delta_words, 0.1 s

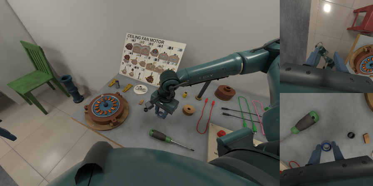R 103 445 290, 0 100 0, -75 0 66, 33. L -406 323 102, 0 100 1, 45 -1 89, 46. Base. Head -18 46. Camera 505, 0 72 70, 100 0 0

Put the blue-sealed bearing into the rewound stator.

R left 46 up 21 away 9 tipaway 0 close 32 L right 0 B500500500
